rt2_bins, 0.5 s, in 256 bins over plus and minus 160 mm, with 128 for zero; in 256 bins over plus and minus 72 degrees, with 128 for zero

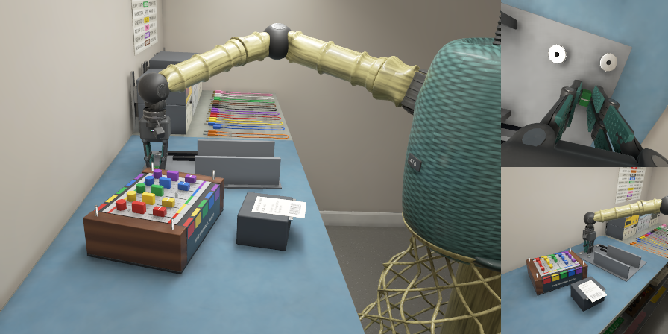R 845 -280 27, 1 0 -100, 100 -4 1, 21. Base. Camera 708 902 511, -11 -92 -38, -99 10 4

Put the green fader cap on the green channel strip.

0 128 128 128 128 128 128 255 128 128 128
